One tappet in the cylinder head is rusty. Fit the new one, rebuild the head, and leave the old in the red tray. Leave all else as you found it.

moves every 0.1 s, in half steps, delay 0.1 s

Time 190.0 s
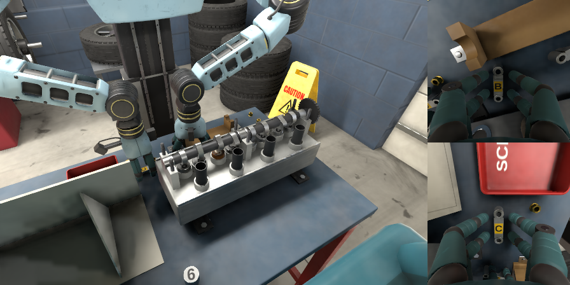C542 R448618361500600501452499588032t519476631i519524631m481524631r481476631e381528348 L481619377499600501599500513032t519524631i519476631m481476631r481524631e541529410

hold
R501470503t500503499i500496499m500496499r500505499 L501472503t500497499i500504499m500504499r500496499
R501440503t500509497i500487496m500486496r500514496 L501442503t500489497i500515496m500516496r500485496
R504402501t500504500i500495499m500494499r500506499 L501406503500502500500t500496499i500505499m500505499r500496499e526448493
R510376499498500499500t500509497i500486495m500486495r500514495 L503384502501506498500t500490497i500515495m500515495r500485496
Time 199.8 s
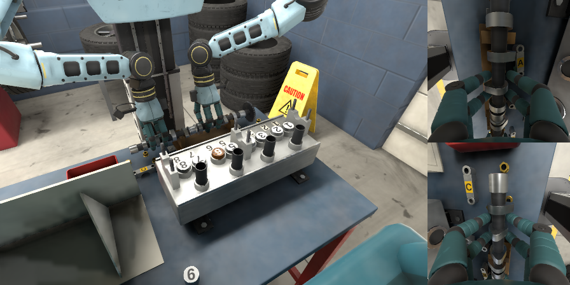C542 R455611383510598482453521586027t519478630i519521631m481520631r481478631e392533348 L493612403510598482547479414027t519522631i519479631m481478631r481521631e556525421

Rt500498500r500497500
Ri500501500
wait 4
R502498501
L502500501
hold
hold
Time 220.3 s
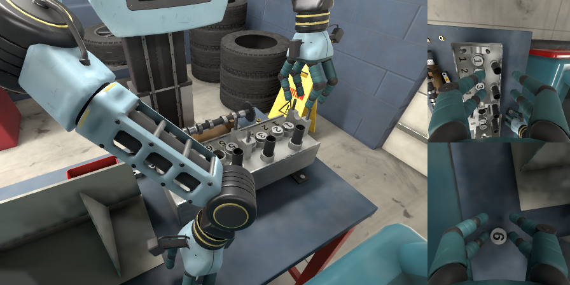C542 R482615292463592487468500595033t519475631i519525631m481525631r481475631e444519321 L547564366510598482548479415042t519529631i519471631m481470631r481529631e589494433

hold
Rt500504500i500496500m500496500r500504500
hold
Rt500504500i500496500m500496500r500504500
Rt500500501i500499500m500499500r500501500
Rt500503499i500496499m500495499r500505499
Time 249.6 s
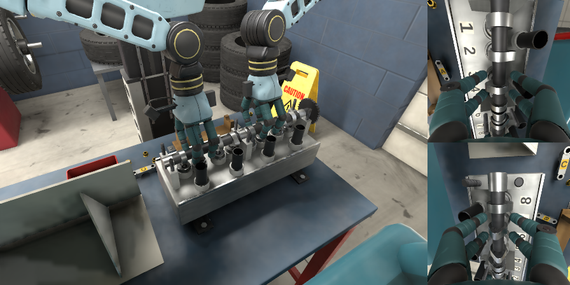C542 R488585345510598481454521586033t519475631i519525631m481525631r481475631e416498339 L526586366509598481546479414034t519525630i519475631m481475631r481525631e567504430

R473424511503500502500t500504499i500495499m500495499r500506499 L481422528508496503500t500499501i500501500m500501500r500500501
R447418522505500503500t500510497i500485496m500485496r500515495 L461424554514494507500t500495499i500509498m500509498r500491498e505464513
R411436536508500506500t500503499i500496499m500495499r500505499 L443460582523490513500t500498500i500502500m500502500r500498500e505480511
R381468548512500508500t500498501i500503501m500503501r500497501e401476501 L429508602529486517500t500493498i500511497m500511497r500489497e501504503
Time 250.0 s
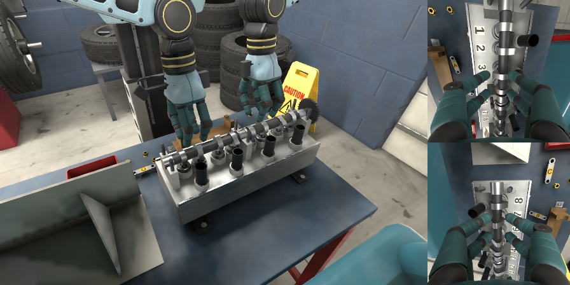C542 R485575347510598482454520586021t519481630i519518630m481518630r481482630e410492339 L524576369508598484548482414028t519522631i519478631m481478631r481522631e569499432

R368508553516500508500e396496505 L428560603534482521500t500502501i500499501m500499501r500501501e494534494
R369542552518500510500i500505502 L434598595536482522500t500501501i500497501m500497501r500503501e493556488
R385578546518500510500 L441624583533484522500e488570485
R404606539517500511500 L452634571530486520500
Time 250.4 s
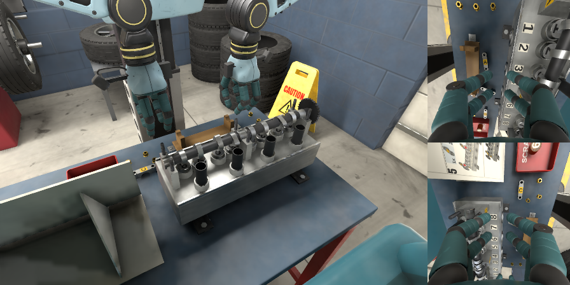C542 R463575355506599490453511588025t519480631i519521631m481520631r481480631e394490340 L512584387497600504557505418023t519521631i519481630m481481630r481519631e568502432

R423626532515500510500e466576501 L467634553520490516500
R438634528512500508500e481586504 L482624531e490552493
R455632520508500506500e492588504 L492600516504496505500e481552489
R474620514e506584506 L496574507
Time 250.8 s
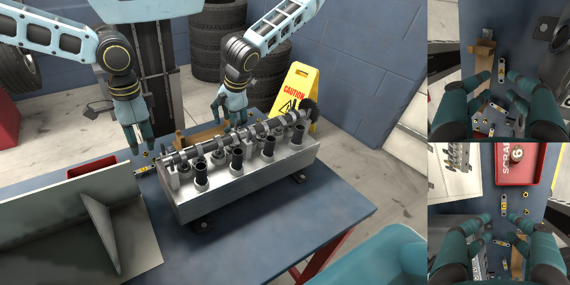C542 R450595360501600499453502588026t519479631i519521631m481521631r481479631e387501340 L506605395488598515560519422025t519521631i519479631m481479631r481521631e566514429

R487596508e506568506 L498546503
R495568504e511548505 L501526503
R499542502 L501512503
R499524502
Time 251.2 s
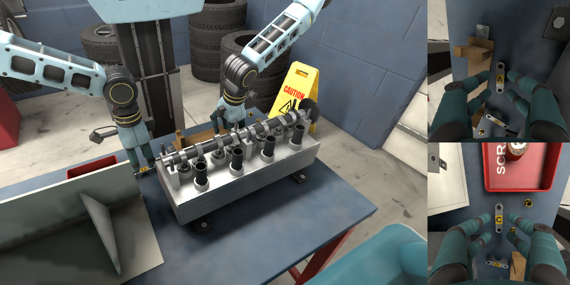C542 R448611361500600500453500588026t519479631i519521631m481521631r481479631e388513341 L506613395488598515561519423025t519521631i519479631m481479631r481521631e563520428

hold
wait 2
R501500503
hold
hold
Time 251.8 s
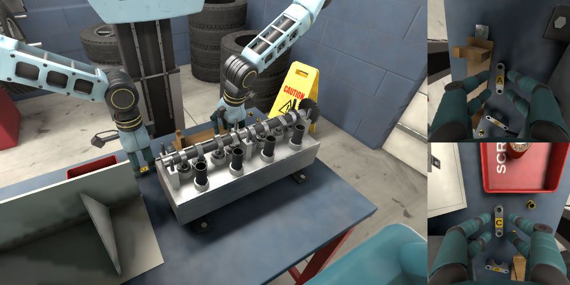C542 R448613361500600500453500588026t519479631i519521631m481521631r481479631e388515341 L506614395488598515561519423025t519521631i519479631m481479631r481521631e563520428

hold
R499512502 L502512501
R498524503 L502524501500502500500
R498528503 L501530503
R499524502 L501524503
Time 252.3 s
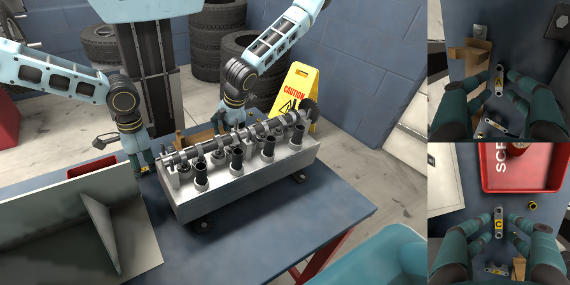C542 R448616361500600500453500588026t519479631i519521631m481521631r481479631e389516341 L506616395488598515560519423025t519521631i519479631m481479631r481521631e563521428

R499514502 L501514503
hold
hold
R499500502 L499500502
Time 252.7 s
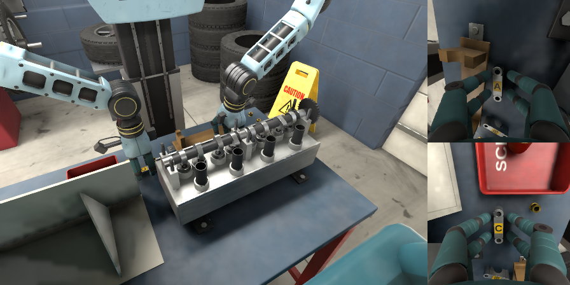C542 R448618361500600500453500588026t519479631i519521631m481521631r481479631e390517342 L507619395488598515560519422025t519521631i519479631m481479631r481521631e562522428

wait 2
Rt500505500i500495500m500490500r500510500 L499500502t500490500i500510500m500510500r500490500
Lt500494498i500509497m500509497r500490497
Rt500505500i500495500m500496500r500505500 Lt500497500i500503500m500503500r500496500
Rt500505500i500495500m500499500r500501500 Lt500499500i500501500m500501500r500499500
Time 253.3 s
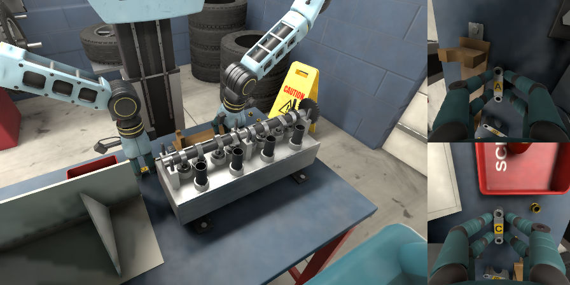C542 R448618361500600500453500588018t519484631i519517631m481515631r481485631e390517342 L506619395488598515560519422013t519515630i519485630m481485630r481515630e562523428

Rt500505500i500495500m500501500 Lt500489497i500514495m500515495r500485495
Rt500504498i500493497m500492497r500509497 Lt500480491i500529485m500529485r500471485
Rt500512494i500479490m500477490r500523489 Lt500476486i500536477m500535477r500465477
Rt500520488i500468480m500466480r500533480 Lt500477487i500534478
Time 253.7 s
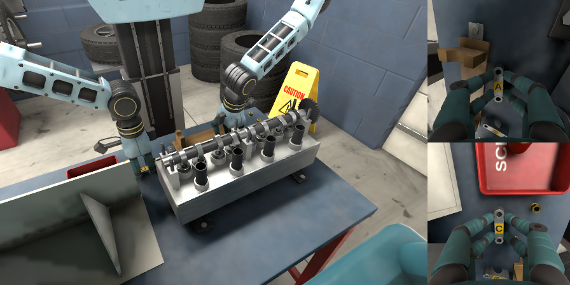C542 R448618361500600500453500588012t519487631i519514631m481515631r481487631e390517342 L506619395488598515560519422009t519513630i519487630m481487630r481513630e562523428

Rt500520489r500532480 Lm500534478
Rt500521489i500467479m500466478r500534478
Rt500521489i500466478m500465477r500535477
hold
Rm500464476
hold
R499492502 L501492503
R499480502 L501480503
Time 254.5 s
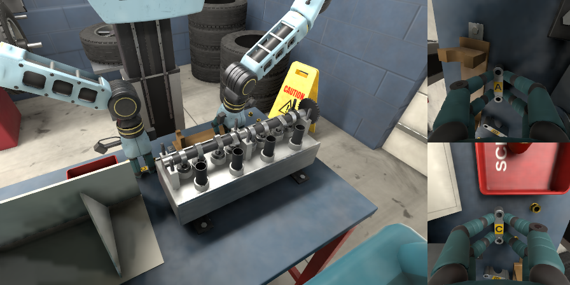C542 R448618361500600500453500588009t519488629i519513630m481513631r481488630e390517342 L506619395488598515560519422009t519512630i519487630m481487630r481512630e562523428

R499458502 L499460502
R499432502 L499438502
R503406499500492500500e476448496 L503412499500504500500
R509380494500478500500e478436497 L507388500500510500500
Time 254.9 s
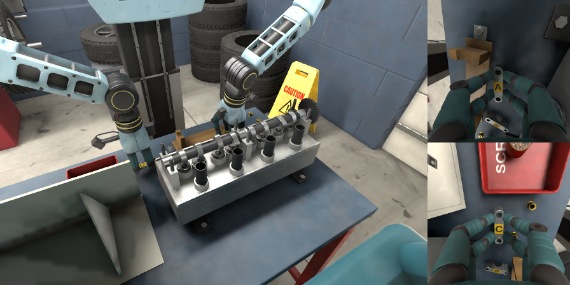C542 R448614361500600500453500588009t519488629i519513630m481513631r481488630e387515341 L506615395488598515560519422009t519512630i519487630m481487630r481512630e564520429

R517364485500452500500e481422497 L524376492500532500500
R527354475502420501500 L549374485498562499500
R538356465501394503500 L571380478499592497500
R545366458501380503500 L586388473499610497500
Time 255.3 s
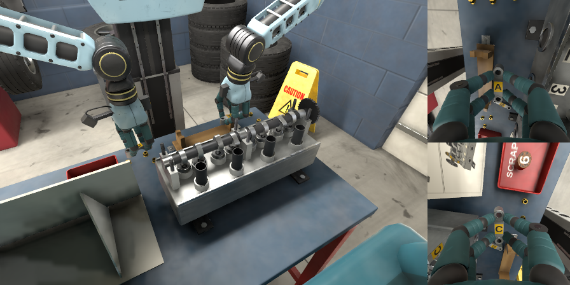C542 R449595359501600499440501580009t519488629i519513630m481513631r481488630e383503341 L509598395490598515553518417009t519512630i519487630m481487630r481512630e568510432

R556384449501374503500 L593394469498620499500
R568410435500372500500 L599400468498624499500e513440531
R577438424500376500500 L607414466498624499500t500479489i500535477e510448531
R581466422500388500500 L617434463498624499500
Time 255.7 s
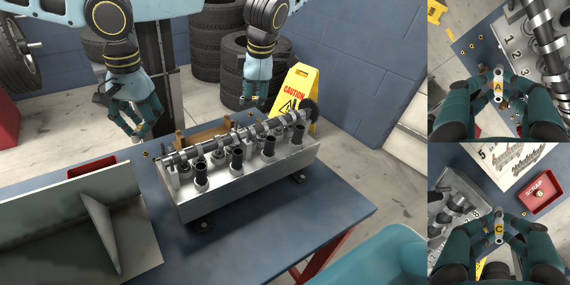C542 R459573350500600500401500517009t519488629i519513630m481513631r481488630e387494341 L525578389501599516488516402009t519512630i519487630m481487630r481512630e571500436

R570488432500408500500 L617456463497616501500
R552506451500434500500e551504493 L613476465497606501500
R532514471499458497500e534506496 L593494473497586501500
R516514484499478497500 L566510481498560499500
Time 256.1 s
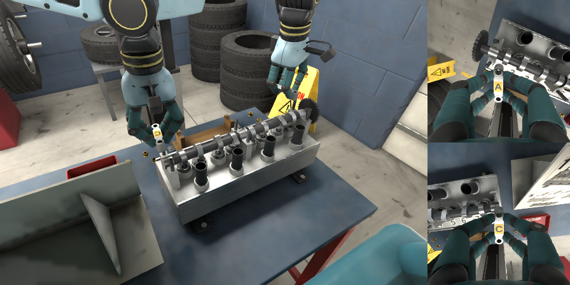C542 R470569339499600501407499462009t519488629i519513630m481513631r481488630e397493339 L543569383509599510430514430009t519512630i519487630m481487630r481512630e573495443

R506510492498488499500 L538518490499536497500
R501504496498496499500 L519516493499520497500
L507510497
R499500502 L503504499
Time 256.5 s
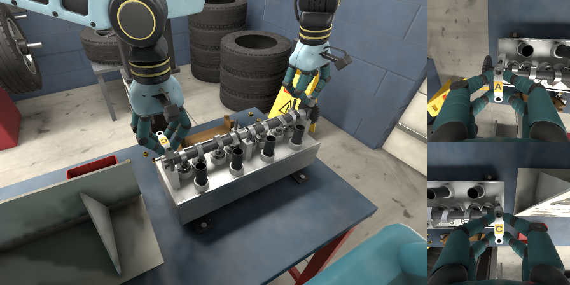C542 R473571336500600501412500453009t519488629i519513630m481513631r481488630e400493339 L552571380512599507413514452009t519512630i519487630m481487630r481512630e573496445

hold
hold
hold
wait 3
R499500502502500501500 L499500504494502508500
